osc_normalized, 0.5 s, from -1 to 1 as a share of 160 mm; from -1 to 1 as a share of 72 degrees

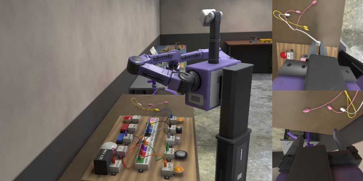R 557 -104 221, 50 -6 -86, 22 97 6, 94. L 373 15 276, 34 -26 -90, -82 -55 -15, 12. Base. Camera -845 1318 749, 75 -60 -29, -63 -77 -4

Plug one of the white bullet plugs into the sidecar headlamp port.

[0.307, 0.561, -0.210, -0.053, -0.090, 0.248, -1.00, -0.209, -0.037, -0.622, 0.126, 0.191, -0.015, 1.00, 0.000, 0.000, 0.000]
